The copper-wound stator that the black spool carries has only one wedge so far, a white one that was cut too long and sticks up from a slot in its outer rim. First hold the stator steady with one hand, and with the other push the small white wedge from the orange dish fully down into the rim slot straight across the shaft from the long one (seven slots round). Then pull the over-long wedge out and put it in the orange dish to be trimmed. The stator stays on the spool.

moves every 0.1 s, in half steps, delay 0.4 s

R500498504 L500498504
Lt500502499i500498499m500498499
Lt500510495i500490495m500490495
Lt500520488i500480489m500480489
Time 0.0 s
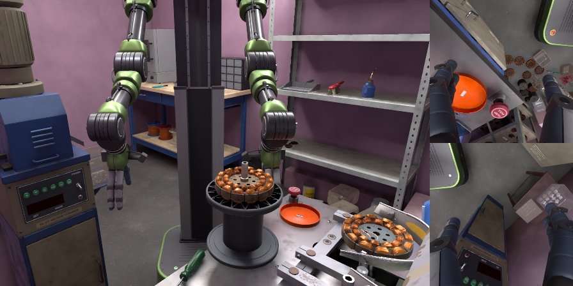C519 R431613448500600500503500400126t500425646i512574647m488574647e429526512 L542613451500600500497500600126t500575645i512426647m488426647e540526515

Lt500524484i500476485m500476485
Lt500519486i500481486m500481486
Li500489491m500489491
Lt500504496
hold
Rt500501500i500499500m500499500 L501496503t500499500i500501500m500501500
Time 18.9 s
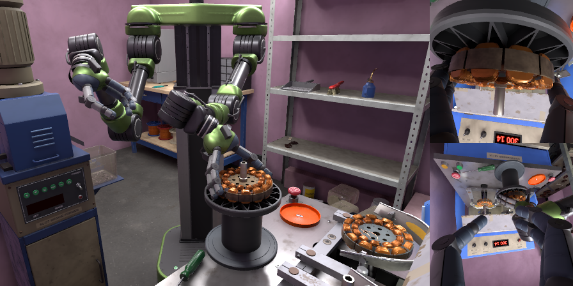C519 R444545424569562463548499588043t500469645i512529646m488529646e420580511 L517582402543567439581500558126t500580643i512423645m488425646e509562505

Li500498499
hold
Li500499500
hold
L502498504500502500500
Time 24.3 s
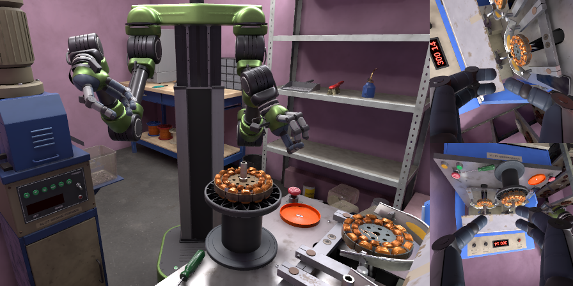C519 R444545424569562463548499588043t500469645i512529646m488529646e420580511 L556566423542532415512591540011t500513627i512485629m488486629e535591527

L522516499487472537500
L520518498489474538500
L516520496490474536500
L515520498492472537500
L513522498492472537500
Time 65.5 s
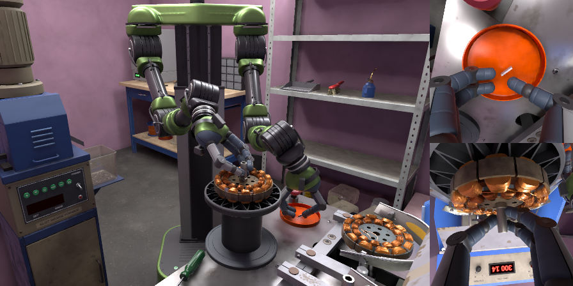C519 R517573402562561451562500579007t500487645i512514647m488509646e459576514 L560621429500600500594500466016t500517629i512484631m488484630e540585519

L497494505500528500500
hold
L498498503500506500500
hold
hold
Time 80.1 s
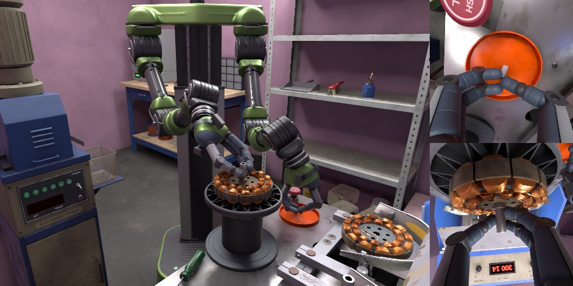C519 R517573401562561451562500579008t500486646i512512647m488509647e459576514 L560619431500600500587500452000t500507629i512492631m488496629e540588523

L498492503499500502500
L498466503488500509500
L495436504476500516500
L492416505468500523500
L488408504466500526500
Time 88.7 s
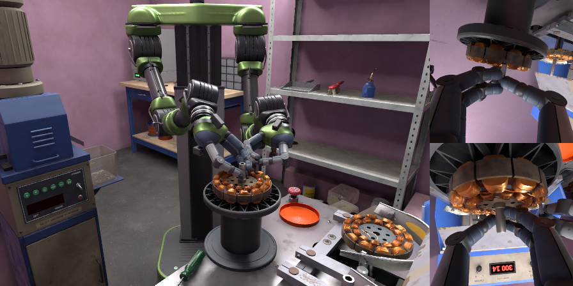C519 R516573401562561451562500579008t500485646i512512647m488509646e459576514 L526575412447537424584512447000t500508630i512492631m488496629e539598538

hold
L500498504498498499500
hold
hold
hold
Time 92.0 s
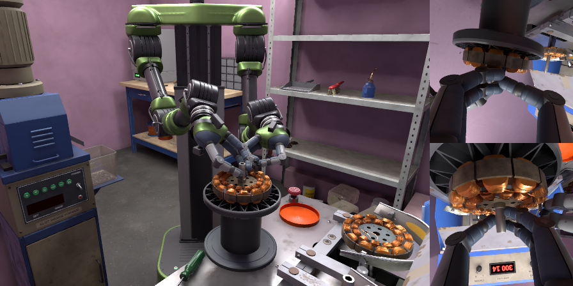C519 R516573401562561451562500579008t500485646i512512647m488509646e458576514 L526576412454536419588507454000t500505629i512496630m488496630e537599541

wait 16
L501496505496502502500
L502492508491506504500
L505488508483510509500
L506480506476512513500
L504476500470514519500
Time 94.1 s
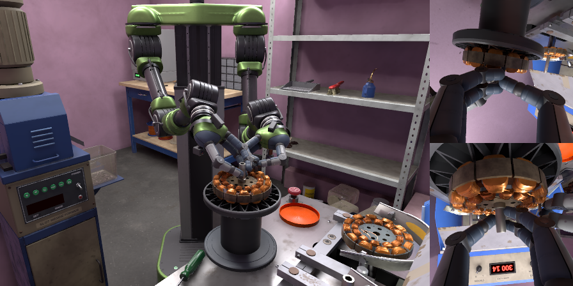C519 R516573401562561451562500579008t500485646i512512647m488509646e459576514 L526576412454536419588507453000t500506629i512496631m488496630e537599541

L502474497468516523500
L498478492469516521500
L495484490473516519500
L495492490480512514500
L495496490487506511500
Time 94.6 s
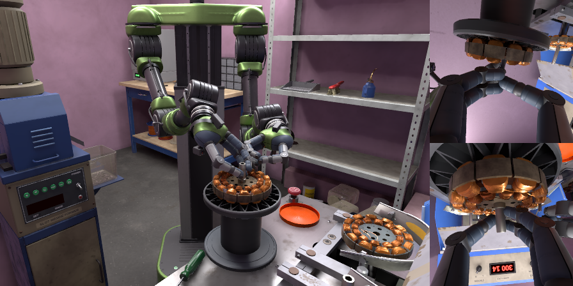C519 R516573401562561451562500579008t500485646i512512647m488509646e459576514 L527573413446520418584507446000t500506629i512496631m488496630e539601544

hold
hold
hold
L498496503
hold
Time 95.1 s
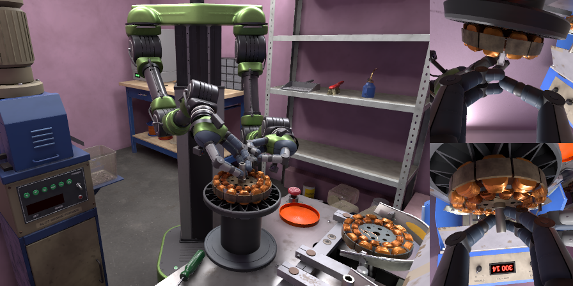C519 R516573401562561451562500579008t500485646i512512647m488509646e458576514 L526570410437501422578507438000t500506629i512496631m488496630e541601545

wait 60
L499500502
L499502502
L498502503
L498502503
L500504504
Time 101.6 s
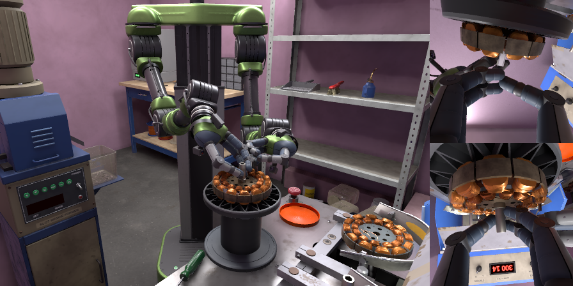C519 R516573401562561451562500579008t500485646i512512647m488509646e459576514 L525570410438500422578507438000t500506629i512496631m488496630e540601545

L500504504
L500504504
L500504504
L500504504
L501506503
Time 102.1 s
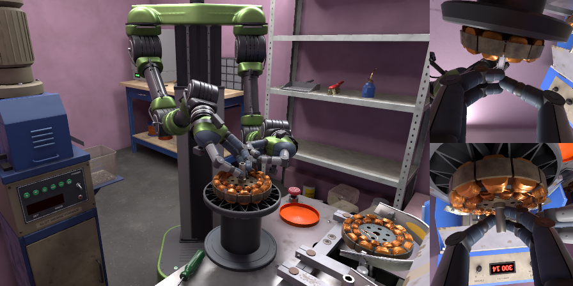C519 R516573401562561451562500579008t500485646i512512647m488509646e459576514 L525571410438500422578507438000t500506629i512496631m488496630e540601545

L501504503
hold
hold
hold
hold
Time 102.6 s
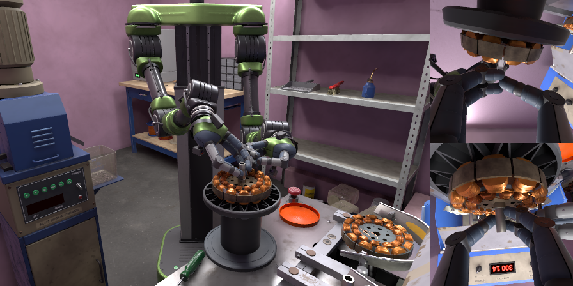C519 R516573401562561451562501579008t500485646i512512647m488509646e458576514 L525572410438500422578507438000t500506629i512496631m488496630e540601546

hold
hold
hold
hold
hold
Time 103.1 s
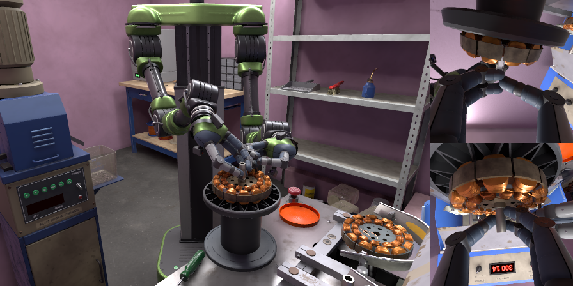C519 R516573401562561451562500579008t500486646i512512647m488509646e458576514 L525572410438500422578507438000t500506629i512495631m488496630e540601546

hold
hold
hold
hold
hold
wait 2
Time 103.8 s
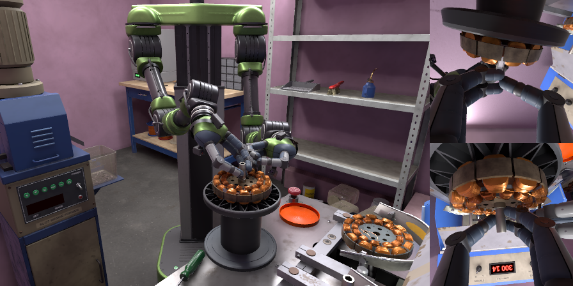C519 R516573401562561451562500579008t500486646i512512647m488509646e459576514 L525572410438500422578507438000t500506629i512495631m488496630e540601546

hold
R501498505500500500500
hold
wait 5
L500502504
Rm500499500 L500504504
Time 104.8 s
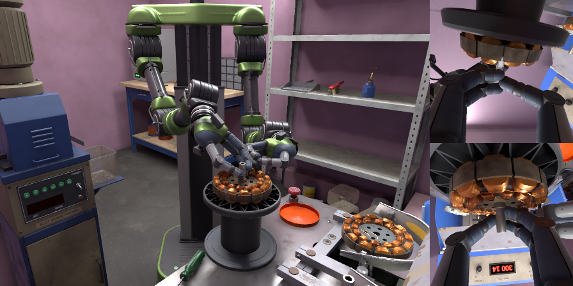C519 R516573401562561451562500579008t500486646i512512647m488509646e459576514 L525572410438500422578507438000t500506629i512495631m488496630e540601546

hold
L501506503
L502508504
hold
L501508505
L500508504
hold
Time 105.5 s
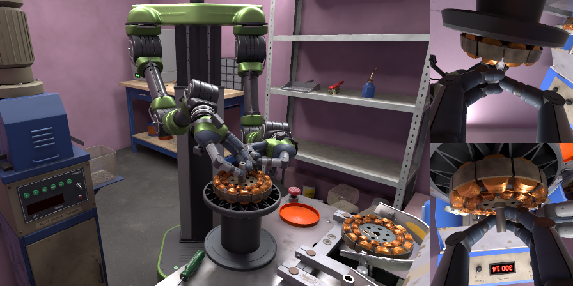C519 R516573401562561451562500579008t500486646i512512647m488509647e459576514 L525573410437499422578507438000t500506629i512495631m488496630e540601546

L499508502
hold
hold
hold
hold
L501508503
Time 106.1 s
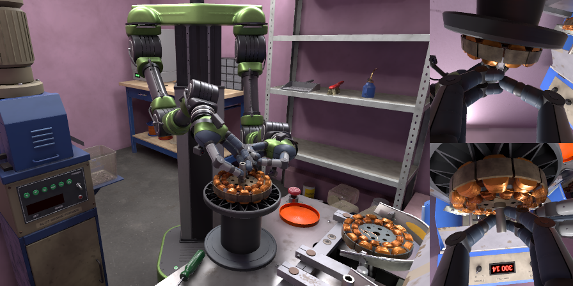C519 R516573402562561451562500579008t500486646i512512647m488509647e459576514 L526573410437499422578507438000t500506629i512495631m488496630e540602546

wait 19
L501510503
L501512503
hold
hold
hold
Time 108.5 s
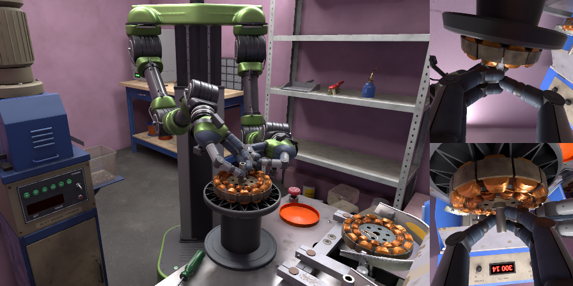C519 R516573402562561451562500579008t500486646i512512647m488509647e459576514 L526573410437499422578507438000t500506629i512495631m488496630e541602546

hold
hold
hold
hold
hold
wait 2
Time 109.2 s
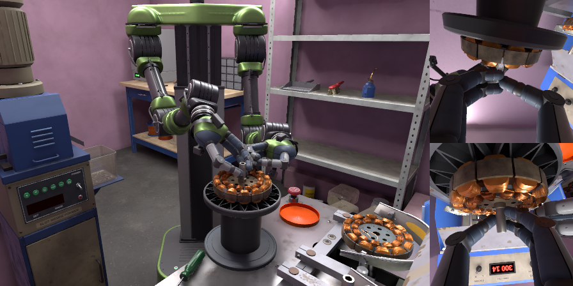C519 R516573402562561451562500579008t500486646i512512647m488509647e459576514 L526573410437499422578507438000t500506629i512495631m488496630e541602546

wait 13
L499508502
L499502502
L499496502
L501492503501502498500
L501490503500508500500
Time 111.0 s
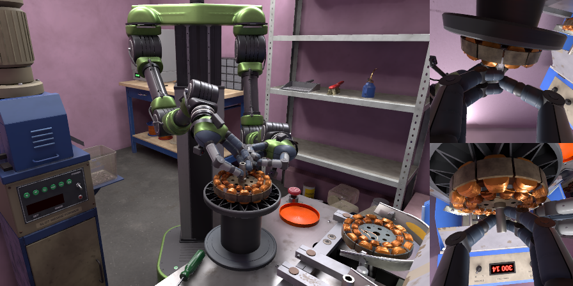C519 R516573402562561451562500579008t500486646i512512647m488509647e459575514 L526573410437499422578507438000t500506629i512495631m488496630e541602546

L501490505500516500500
L502492508497524498500
L503496511494528494500
L502498513491530492500
L502500513491528492500
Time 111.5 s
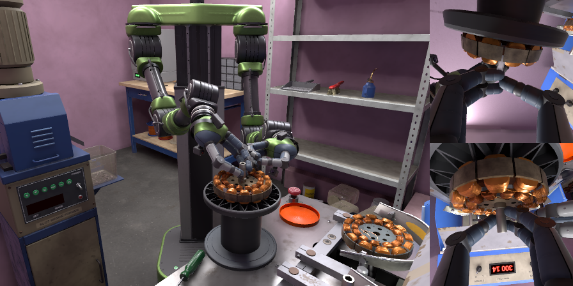C519 R516573401562561451562500579007t500486645i512513647m488509647e459576514 L526572410436500423576507436000t500506629i512496630m488496630e541601546

L501498510493520496500
hold
L500496504498504499500
hold
hold
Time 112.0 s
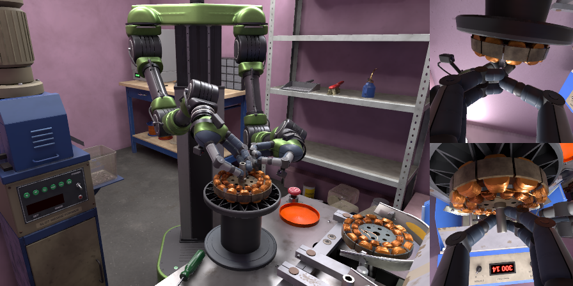C519 R516573401562561451562500579007t500486645i512513647m488509647e459576514 L526572412422500437563501422000t500506629i512496630m488496630e544600542

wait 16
Ri500496499m500498499
hold
hold
hold
hold
hold
hold
hold
L498500503
L498504503
hold
L500504504
L500504504
L500504504
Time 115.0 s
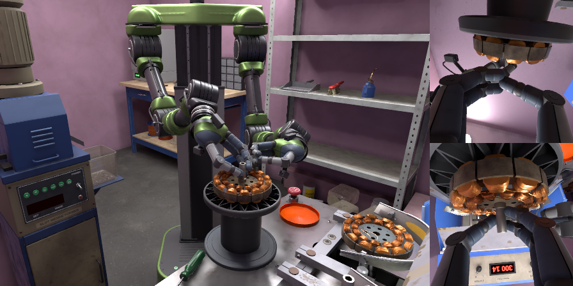C519 R516573401562561451562500579007t500486645i512513647m488509647e459576514 L526572413420500440560500420000t500506629i512496630m488496630e545599542

L498506503
hold
L499510502
L499510502
L499510502
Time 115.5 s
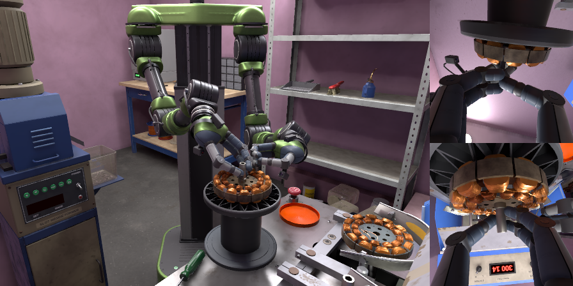C519 R516573402562561451562500579007t500486645i512513647m488509647e459576514 L526573413420500440560500420000t500506629i512496630m488496630e545600542

hold
hold
hold
hold
hold
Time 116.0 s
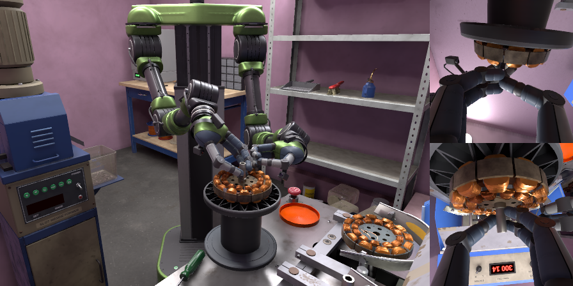C519 R516573402562561451562500579007t500486645i512513647m488509647e459576514 L526574413420499440560500420000t500506629i512496631m488496630e545600542

hold
hold
hold
hold
hold
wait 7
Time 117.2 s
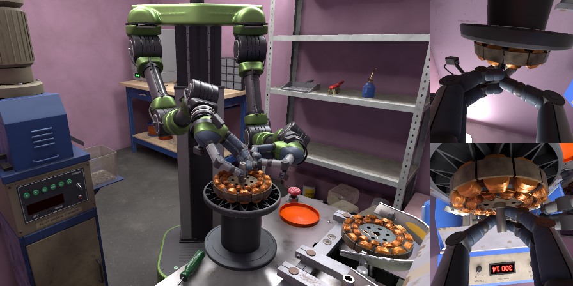C519 R516573402562561451562500579007t500486645i512513647m488509647e459576514 L526574413420500440560500420000t500506629i512496631m488496630e545600542

hold
hold
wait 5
L499506502
L499508502
L499510502
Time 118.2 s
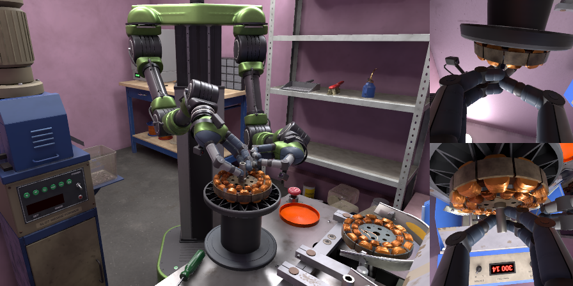C519 R516573402562561451562500579007t500486645i512513647m488509647e459576514 L526574413420500440560500420000t500506629i512496630m488496630e545600542

L499512502
L499514502
L499514502
hold
L497516501
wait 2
Rt500507498i500495498
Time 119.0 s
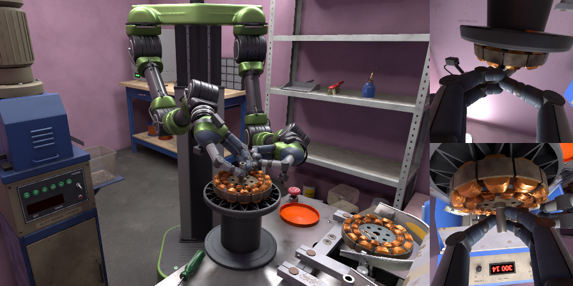C519 R516573402562561451562500579007t500486645i512513647m488509647e459576514 L526574413420499440560500420000t500506629i512496630m488496630e545600542

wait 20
L496518502
hold
L498520503
hold
L499522502
hold
hold
hold
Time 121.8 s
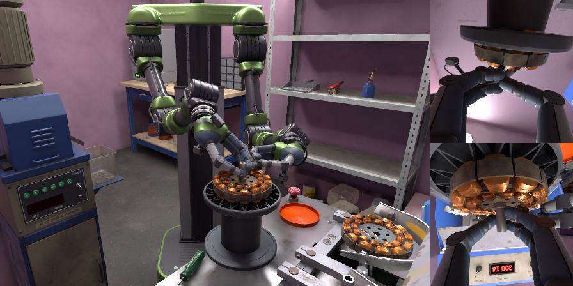C519 R516573402562561451562500579007t500486646i512512647m488509647e459575514 L526574413420499440560500420000t500506629i512496630m488496630e545600542

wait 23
Rt500508497i500496499
hold
hold
hold
hold
hold
hold
hold
hold
hold
hold
hold
hold
hold
hold
hold
hold
hold
hold
hold
hold
hold
L496514500
L496508500
L496500500
L497494501501502498500
L497492501500510500500
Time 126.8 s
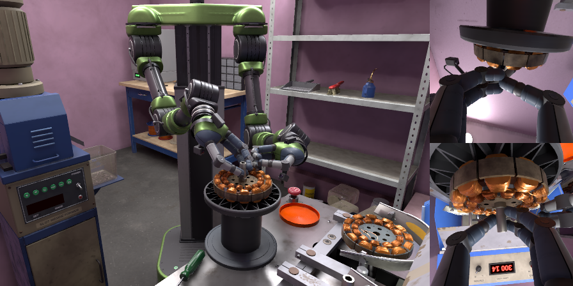C519 R516573402562561451562500579007t500486646i512513647m488509647e459575514 L526574413420499440561500420000t500506629i512496630m488496630e545600542

L497490501500520500500
L499490502498526499500
L498492503498528499500
L500494504498520499500
hold
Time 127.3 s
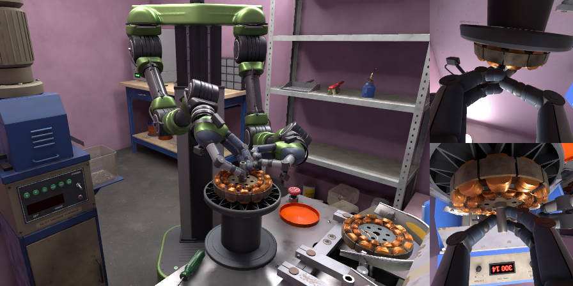C519 R516573402562561451562500579007t500487645i512513648m488509647e459576514 L526574413419500442558501419000t500506629i512496630m488496630e545599542

hold
hold
hold
hold
hold
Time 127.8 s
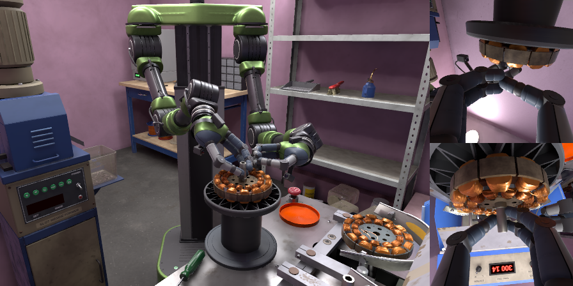C519 R516573402562561451562500579007t500487645i512513648m488509647e459576514 L526573413411500454546500411000t500506629i512496630m488496630e548596536

hold
hold
hold
hold
hold
hold
Ri500494498
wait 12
L498502503
L498504503
L498506503
L498506503
L498506503
L499506502
L499506502
L499508502
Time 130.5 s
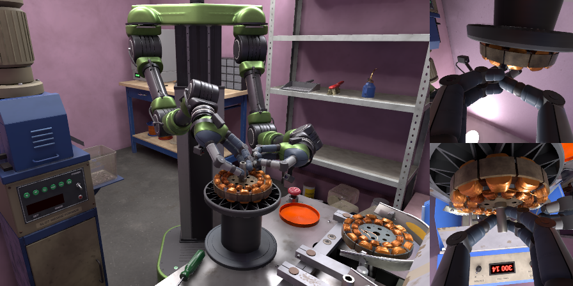C519 R516573402562561451562500579007t500487645i512513647m488509647e459576514 L526574413411500454546500411000t500506629i512496630m488496630e548596536

L499510502
L499512502
hold
L499514502
hold
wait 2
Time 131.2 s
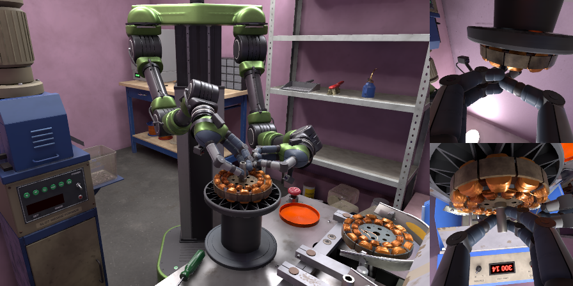C519 R516573402562561451562500579007t500487646i512513647m488509647e459576514 L526574414411500454546500411000t500506629i512496630m488496630e548596536

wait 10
R499498502
hold
hold
hold
hold
hold
hold
L500514504
hold
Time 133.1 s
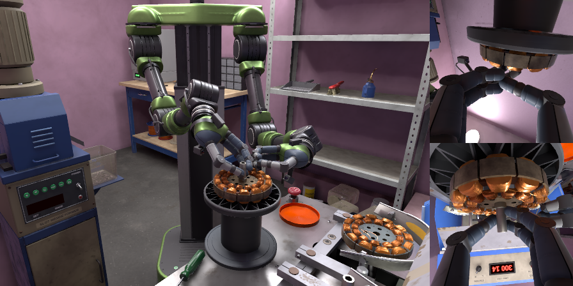C519 R516573402562561451562500579007t500487646i512513647m488509647e459575514 L526574413411499454546499411000t500506629i512496630m488496630e549596536

hold
hold
hold
hold
hold
L498514503
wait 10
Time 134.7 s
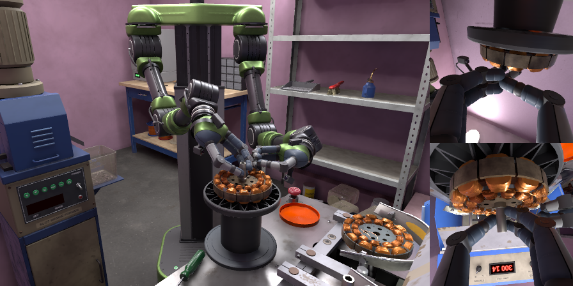C519 R516573402562561451562500579007t500486646i512513647m488509647e459576514 L526574413411499454546499411000t500506629i512496630m488496630e548596536

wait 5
L498510503
L498504503
L498498503
L499494502500502500500
L499492502500514500500
L502492501500526500500
L503492499500534500500
L505496499500536500500
L503498499500526500500
L501500503
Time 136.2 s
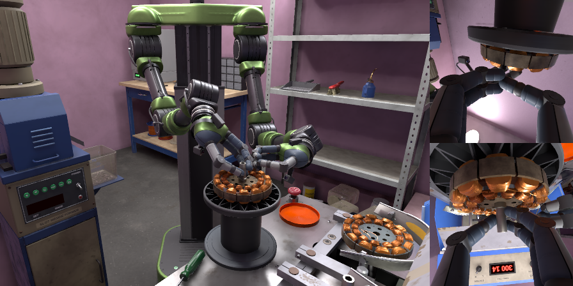C519 R516573402562561451562500579007t500486646i512513647m488509647e459576514 L526574413410500456544500410000t500506629i512496630m488496630e549596536

L500502504
L500502504
L500504504
L501504503
L501506503
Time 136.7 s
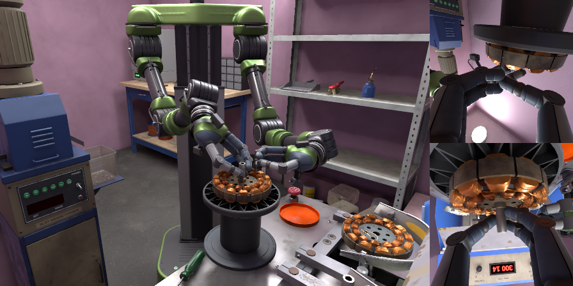C519 R516573401562561451562500578007t500486646i512513647m488509646e459576514 L526574413403500475525500403000t500506629i512496630m488496630e553589526

hold
L498508503
L498510503
L500510504
hold
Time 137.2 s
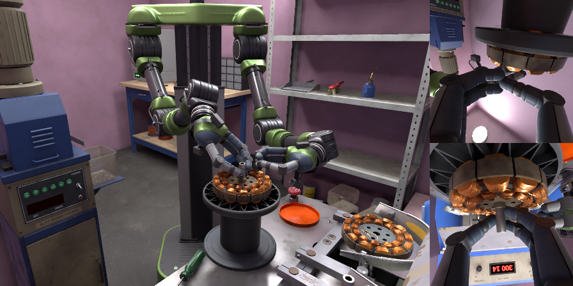C519 R516573401562561451562500578007t500486646i512512647m488509646e459576514 L526574413403500476524500403000t500506629i512496630m488496630e553589526

hold
hold
hold
hold
hold
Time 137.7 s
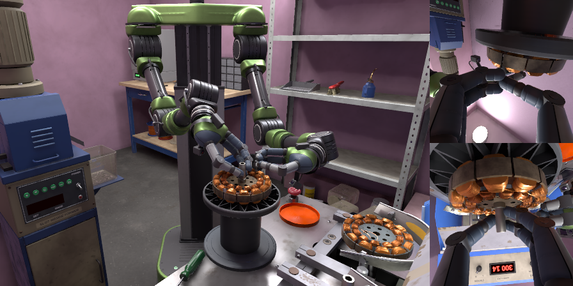C519 R516573401562561451562500579008t500485646i512512647m488508646e459576514 L526575413403500476524500403000t500506629i512496630m488496630e553589526

hold
hold
hold
hold
hold
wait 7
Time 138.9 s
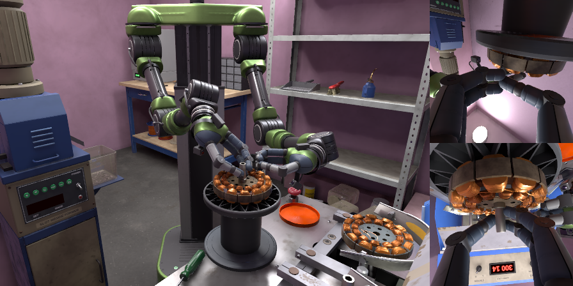C519 R516573401562561451562501579008t500485646i512512647m488509646e459576514 L527575413403500476524500403000t500506629i512497630m488496630e553589527

hold
hold
hold
hold
hold
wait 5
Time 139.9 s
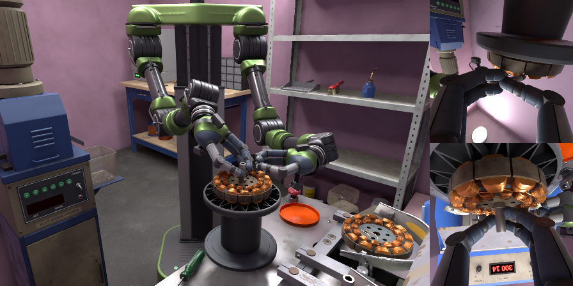C519 R516573401562561451562500579008t500485646i512512647m488509646e459576514 L527576413403500476524500403000t500506629i512496630m488496630e553589527

hold
hold
hold
hold
hold
Rm500499500
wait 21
Ri500497499m500500499
hold
hold
hold
hold
hold
hold
hold
hold
hold
L498494503
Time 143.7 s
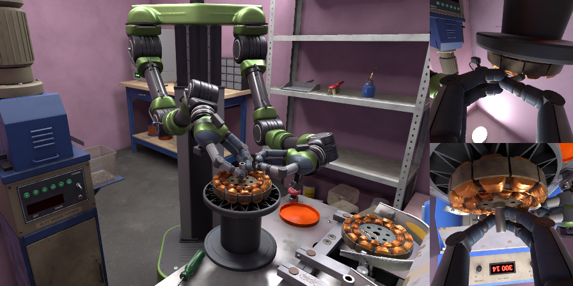C519 R516573401562561451562500579008t500485646i512512647m488509646e459576514 L527576413403500476524500403000t500506629i512496630m488496630e553589527

Rt500513495i500495499m500498500 L498490503
Rt500515493i500494498m500496499 L498486503500498500500
L498484503500496500500
Rt500514494 L497486505500492500500
Ri500492497 L495488504498488499500
hold
L498492503500494500500
hold
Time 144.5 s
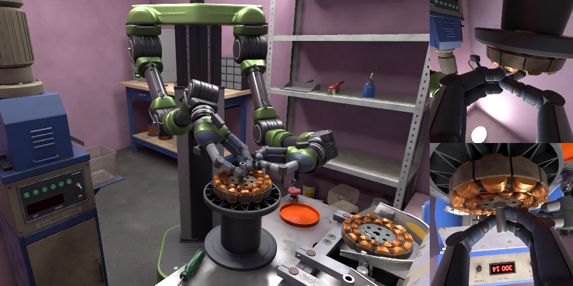C519 R516573401562561451562500579006t500487645i512512647m488508646e459576514 L526574413403500474526500403000t500506629i512496630m488496630e553590527

hold
L498498503
hold
hold
hold
